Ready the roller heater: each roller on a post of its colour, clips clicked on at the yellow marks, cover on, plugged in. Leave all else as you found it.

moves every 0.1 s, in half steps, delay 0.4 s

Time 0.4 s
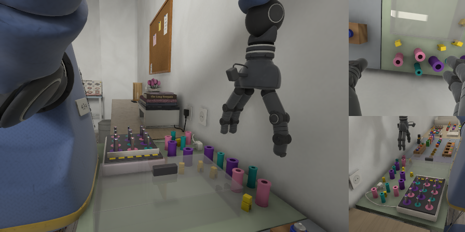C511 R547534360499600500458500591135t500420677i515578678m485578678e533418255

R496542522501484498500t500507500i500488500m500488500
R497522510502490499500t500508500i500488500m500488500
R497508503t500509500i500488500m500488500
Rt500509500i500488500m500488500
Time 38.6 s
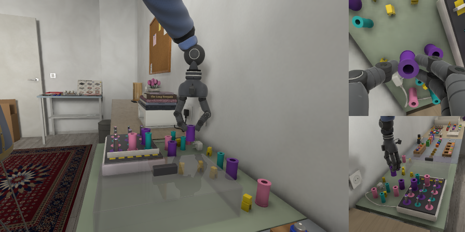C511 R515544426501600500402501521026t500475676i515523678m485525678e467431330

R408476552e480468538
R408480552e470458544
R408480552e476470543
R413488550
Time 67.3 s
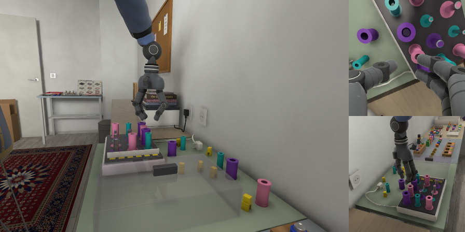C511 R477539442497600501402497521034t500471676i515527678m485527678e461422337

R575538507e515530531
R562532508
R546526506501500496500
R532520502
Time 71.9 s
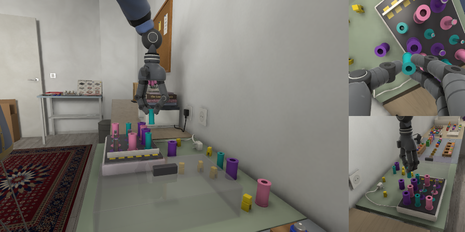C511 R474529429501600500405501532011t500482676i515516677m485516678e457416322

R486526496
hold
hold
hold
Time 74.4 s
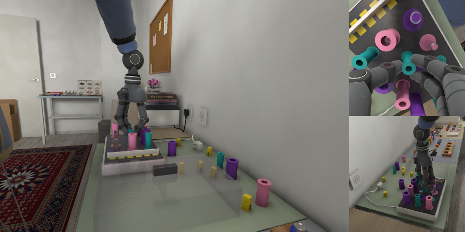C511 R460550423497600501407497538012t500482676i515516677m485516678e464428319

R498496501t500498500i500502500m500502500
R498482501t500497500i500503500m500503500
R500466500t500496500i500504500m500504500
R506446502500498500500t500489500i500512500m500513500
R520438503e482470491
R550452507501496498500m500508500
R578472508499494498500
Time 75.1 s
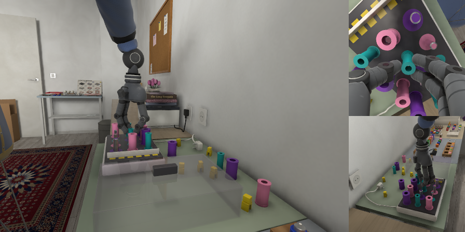C511 R460547423497600501407496538019t500478676i515520677m485519678e463426318

R593498508499496498500i500501501
R595518508499496498500e512516524
R591532507499494498500e515520529
R585540508499496496500e519528530
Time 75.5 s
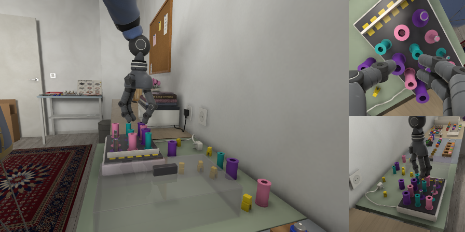C511 R468537424497600501406497535039t500469676i515530677m485530678e461422317

R570546508499496496500e522534526
R554548506e522534520
R534542503501498496500e517528513
R516534502501498496500
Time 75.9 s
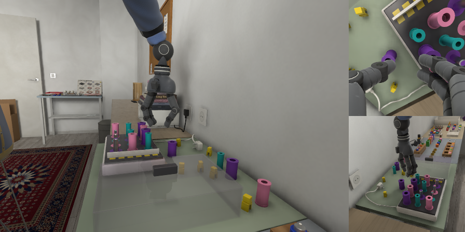C511 R489542425497600500405497531040t500469676i515530678m485530678e463424322

R504516501
hold
hold
hold
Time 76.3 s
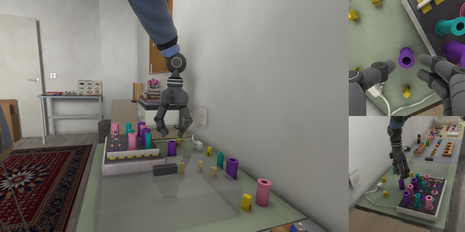C511 R500553426498600500404498530040t500469676i515530678m485530678e467430327

hold
R495510503
R495520503
R498526501498498499500
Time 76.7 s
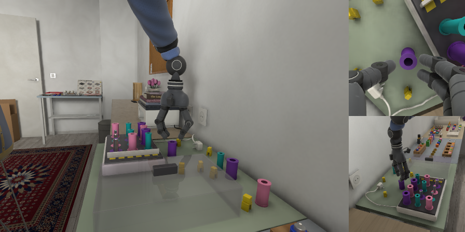C511 R500554426499600500404499529040t500469676i515530678m485530678e467432327

R498526501
R498522501500500500500
R496516501
hold
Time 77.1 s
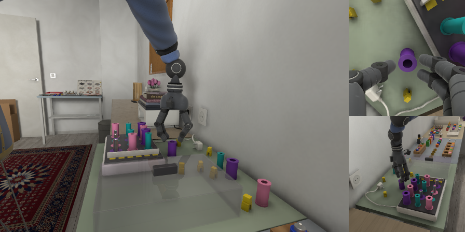C511 R500558426499600500404499529040t500469676i515530678m485530678e469434328

hold
hold
hold
R500498500t500503501i500495500m500496500
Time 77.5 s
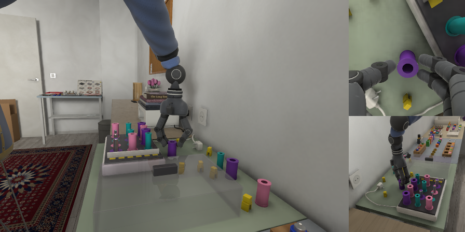C511 R500562427499600500404499529040t500469676i515530678m485530678e470436328

Rt500504501i500494500m500495500
Rt500504500i500494500m500495500
Rt500506500i500494500m500495500
Rt500506500i500494500m500495500
Rt500501500i500499500m500499500
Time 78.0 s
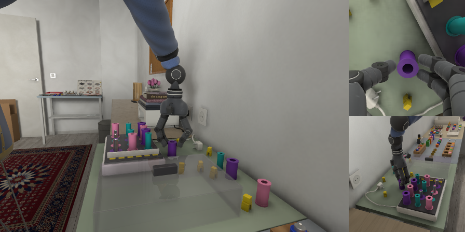C511 R500562426499600500404499529034t500471677i515527678m485527678e470436328

Rt500506497i500495498m500495498
Rt500512495i500491496m500491497
R498494501t500516494i500487495m500488496
R498480501
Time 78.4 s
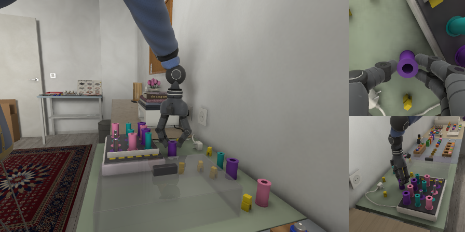C511 R500562426499600500404499529028t500474677i515523679m485525679e470436328

R496462501t500515495m500488496
R496440501e484470498
R493424502e478460498
R480412507e474456497
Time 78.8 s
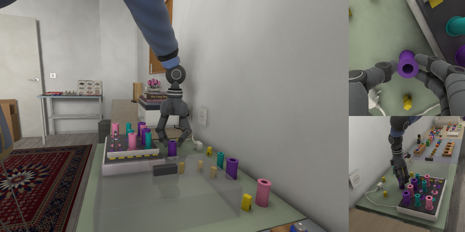C511 R500562426499600500404499529026t500475676i515522678m485524678e470436328

R460410510e474456497
R438420515e475460500
R423434519e477464500
R410452522e481472503
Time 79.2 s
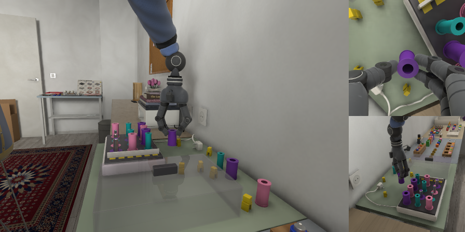C511 R498546427499600500404499529026t500475676i515522678m485523678e465427327

R403466524e486480507
R401484524e493490511
R401498524e498496514
R410512522e504504518
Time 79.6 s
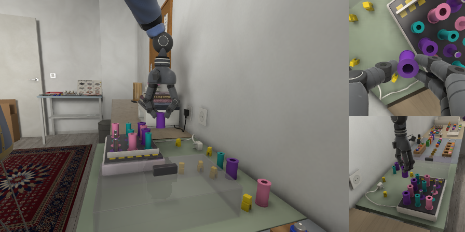C511 R485532430500600500404500529026t500475676i515522678m485523678e460419326

R425522518e508512519
R449530512
R471528507
R487516503
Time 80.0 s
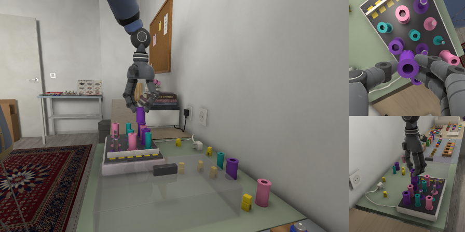C511 R462530435500600500404500529026t500475676i515522678m485523678e457415329

hold
R498498501
hold
hold
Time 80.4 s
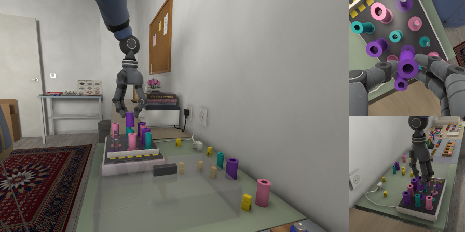C511 R455536437500600499404500529026t500475676i515522678m485523678e459418332

R498504501499500502500
R499508504501500502500
R499512504
R498514501
R498516501
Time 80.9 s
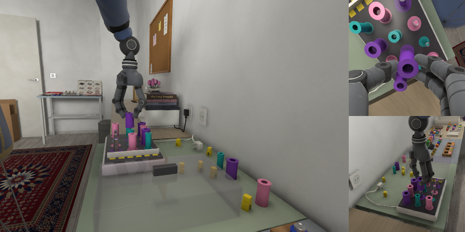C511 R455536437499600500404499529026t500475676i515522678m485523678e459418332

R498520501
R496528499
R498534499e513520505
R498532501e511518507
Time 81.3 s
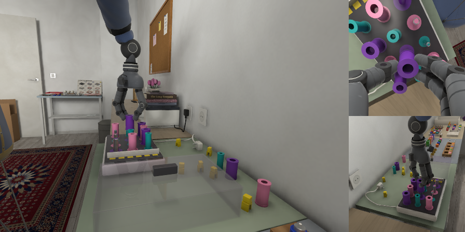C511 R455539437498600500404498529026t500475676i515522678m485523678e461421332

R498526501e511518505
R498518501e510516503
R498510501e506510502
hold
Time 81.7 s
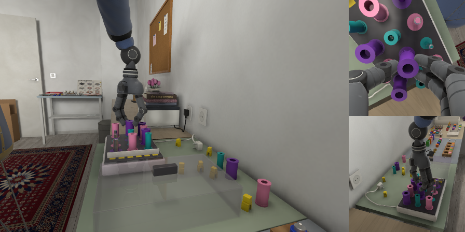C511 R455546437498600500404498529026t500475676i515522678m485523678e463425334

hold
hold
R498500501t500508497i500494498m500494498
Rt500499500i500499500m500499500
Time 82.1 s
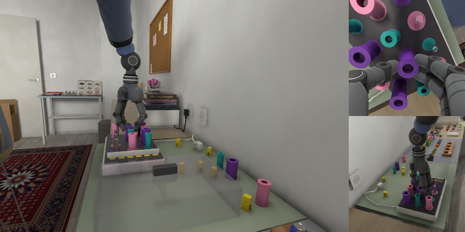C511 R455550437498600500404498529025t500475676i515522678m485523678e464426334

Rt500498500i500501500m500502500
R498496501t500498500i500503500m500503500
R498480499t500497500i500504500m500504500
R500462500t500495500i500507500m500505500
R505444497t500497500
R517438492t500498500i500503500
R548456475i500501500e488482466
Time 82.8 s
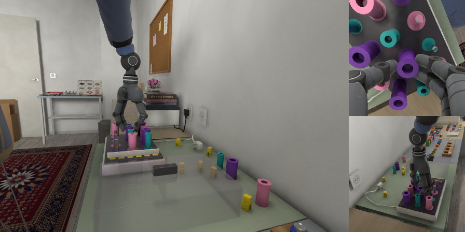C511 R455550437498600500404498529031t500472676i515525678m485526678e464426334

R577480458e497496458
R591496451e503508455
R591502451e506514460
R589506453e507514467
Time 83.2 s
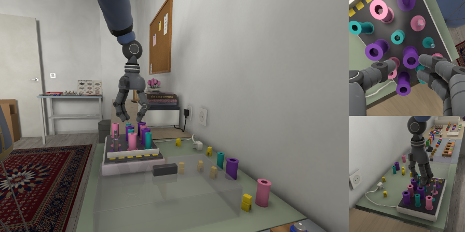C511 R458538435498600501404498528040t500468676i515530678m485530678e461421330

R589508453e506514470
R589510451
R589510451
R589512451
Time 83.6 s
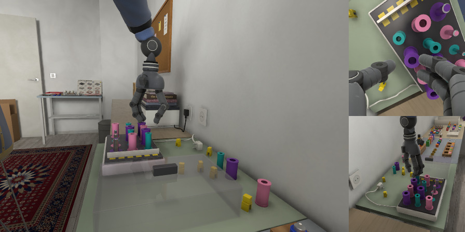C511 R481539423497600501404497529040t500468676i515530678m485530678e461422319

R589512453
R589514453499500496500e508516492
R589516453e509516496
R586516454e513520499
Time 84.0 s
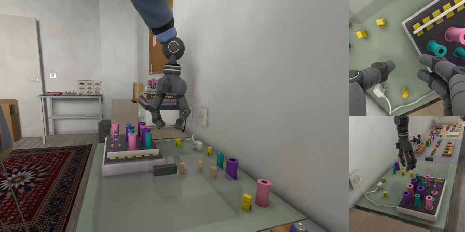C511 R499541414497600501404497528040t500468676i515530678m485530678e462425314

R588518455e514524504
R589518453e514526508
R586518454e516526510
R577518460e517526513
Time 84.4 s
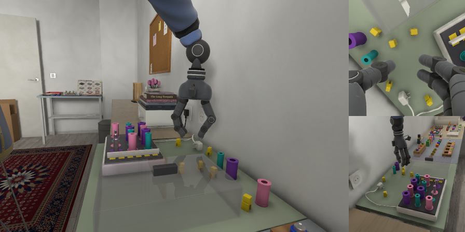C511 R521546401498600500404498529040t500468676i515530678m485530678e465430311

R565520465e516526517
R548518475
R531516483
R514508493
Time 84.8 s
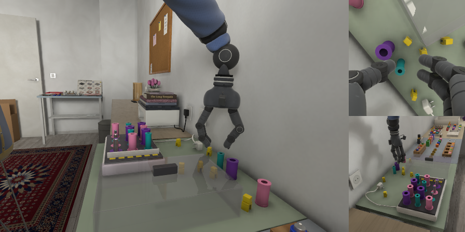C511 R539550392498600500404498529040t500468676i515530678m485530678e467433312

hold
R498496501
hold
R498498501
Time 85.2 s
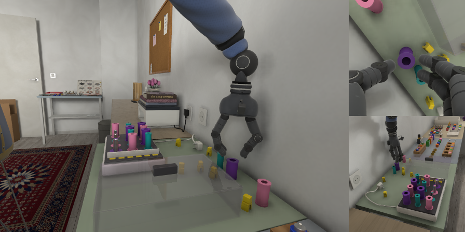C511 R549555387498600500404498529040t500468676i515530678m485530678e469438315

R498508501499502498500
R498518501
R496524501e514534493
R496526501e518544488
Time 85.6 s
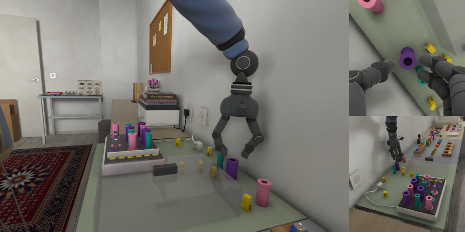C511 R549555387499600500404499529040t500468676i515530678m485530678e469438315

R498522499e515536491
R498514499
R498504501
hold
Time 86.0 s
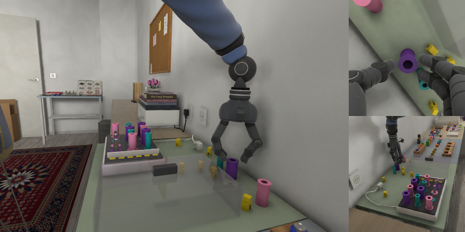C511 R549559387500600499404500529040t500468676i515530678m485530678e471441314

hold
hold
Rt500504500i500496500m500496500
Ri500495500
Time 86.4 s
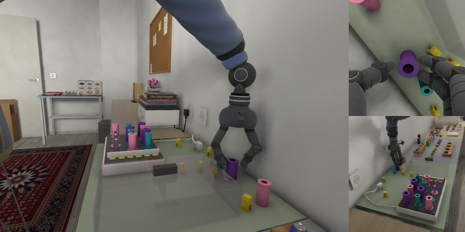C511 R549562387500600499404500529040t500468676i515530678m485530678e472445313

Rt500504500i500495500m500496500
Rt500504500i500495500m500496500
Rt500504500i500495500m500496500
Rt500499500i500500499m500496500
Rt500503499i500497499m500498499
Rt500510497i500493498m500495498
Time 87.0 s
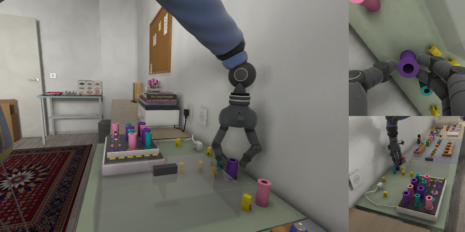C511 R549562387500600499404500529032t500472676i515526678m485526678e472445312

Rt500516495i500488497m500491497
Rt500516494i500488496m500489496
R498494501i500487496
R498480501t500515495
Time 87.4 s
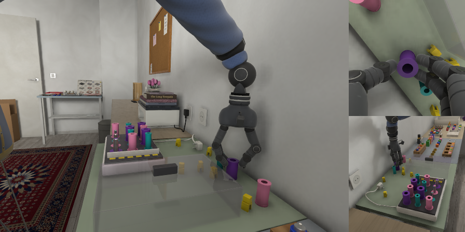C511 R549562387500600499404500529030t500472677i515525678m485524678e472445312

R496460501m500489497
R491438502
R482424504
R456424509
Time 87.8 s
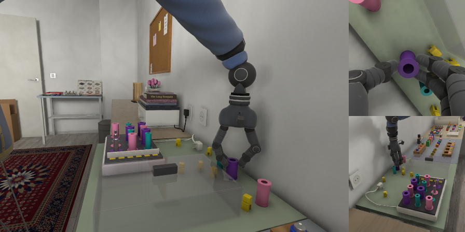C511 R549562387500600499404500529027t500475676i515524678m485524677e472444312

R428432516e475460477
R411444518e474462473
R402454520e477470471
R399462521
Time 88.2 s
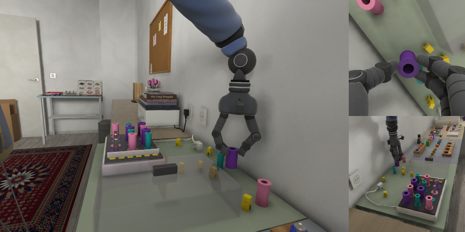C511 R546549387500600500404500529027t500475676i515524678m485524678e468437310

R397466521e480476474
R395470520e469458484
R394474520e468458488
R393476522e477474486
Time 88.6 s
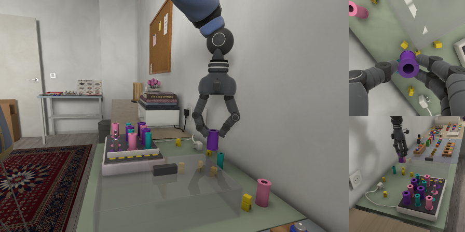C511 R527537391501600500404501529027t500475676i515524678m485524678e462428303

R394480520e486486484
R394484520e489490487
R393488522e490490491
R391492523e493492496
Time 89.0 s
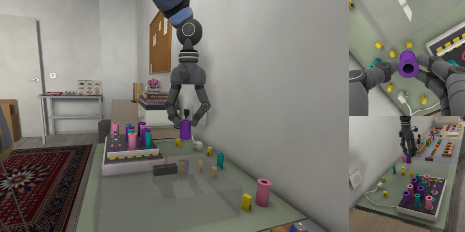C511 R508532395501600499404501529027t500475676i515524678m485524678e457421300

R391494523e494492498
R393500522e497494503
R395508522e502500507
R406520519e507506512
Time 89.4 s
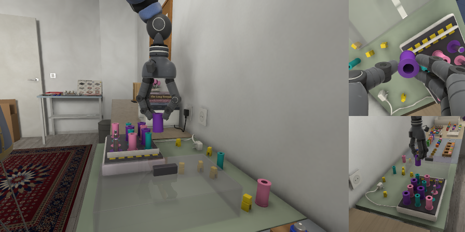C511 R485528399501600500404501529027t500475676i515524678m485524678e453417296

R422530515e511510513
R447534511
R471532507
R488520505
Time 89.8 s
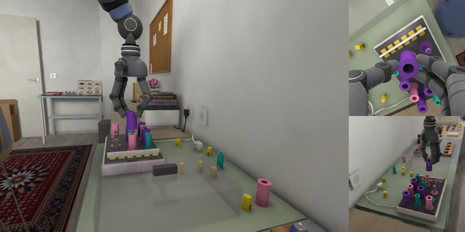C511 R460529403501600500404501529027t500475676i515524678m485524678e451414299

hold
hold
R496496501
hold
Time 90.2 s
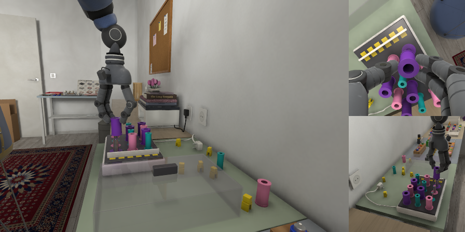C511 R451535405500600500404501529027t500475676i515524678m485524678e454416301

hold
R500502500499500502500
R501504498499498504500
R499506498
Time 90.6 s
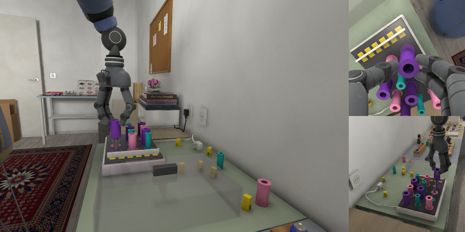C511 R450536405500600500404500529027t500475676i515524678m485524678e454417301

R498510499
R498514501
R498520501
R498528501
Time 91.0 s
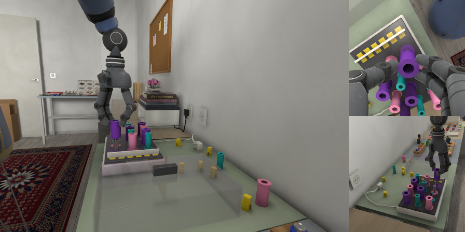C511 R450537405498600499404498529027t500475676i515524678m485524678e455418301

R498534501e515518506
R498532501e513516505
R498528501
R498518501
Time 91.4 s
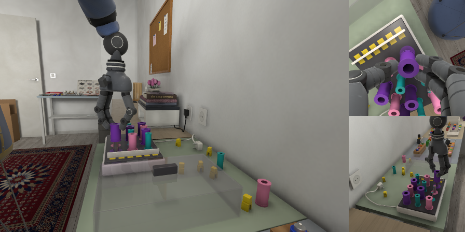C511 R450541405498600499404498528027t500475676i515524678m485524678e456420302

R498508501
R498502501
hold
hold
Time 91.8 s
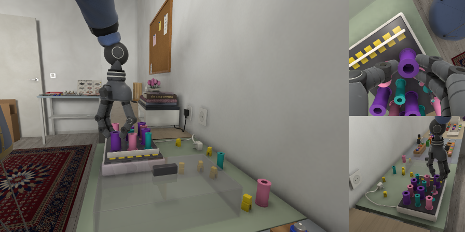C511 R450548405498600499404498529027t500475676i515524678m485524678e459423303

R498500501t500507498i500493498m500494498
Rt500500501i500499500m500499500
Rt500499500i500501500m500502500
R498496499t500498500i500503500m500503500
R498480499t500497499i500504500m500504500
R498462499t500497500
R507442498i500503500m500502500e478474482
R523434490t500498500m500502500e472472472
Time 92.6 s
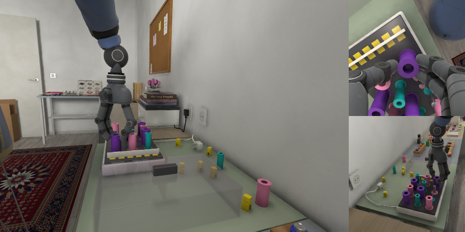C511 R450550405498600499404498529031t500473677i515526678m485526678e460424304

R552444476500498500500
R578462464
R592480458498498499500t500499500
R596492457499498498500e495510470
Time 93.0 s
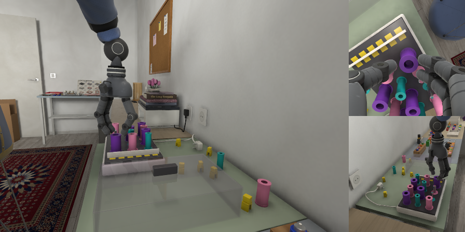C511 R452541404498600500404498529037t500470676i515530678m485529678e455419299

R594500458499498498500e498512475
R592504458499498498500e504516478
R594510458e508520484
R594514458501498498500e509520488
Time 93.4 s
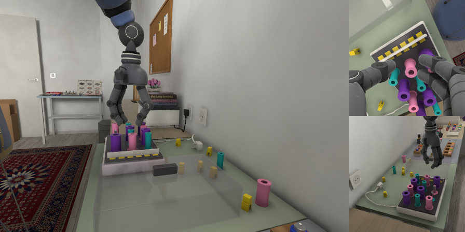C511 R470534396497600500404498527040t500468676i515530678m485530678e453420291

R594516456
R594516456499498496500
R594520458
R594522458499498498500e516520508
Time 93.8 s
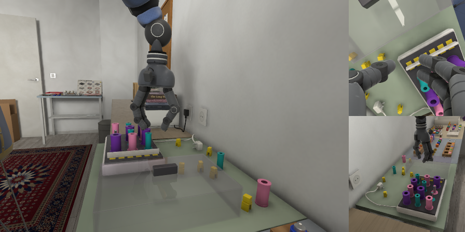C511 R488535388497600500403498526040t500468676i515530678m485530678e454423288

R593522460499498498500
R591520460499498496500
R592524458499498496500
R592526458
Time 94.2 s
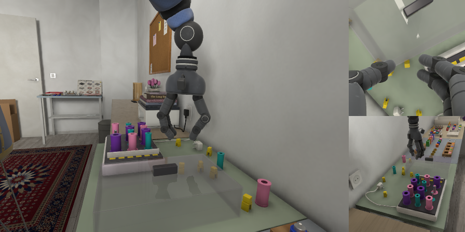C511 R512540377498600500403498524040t500468676i515530678m485530678e457428287

R592526458499498496500e525526529
R591524462e524524533
R581522465499498496500e525528531
R570522469499498498500e525530531
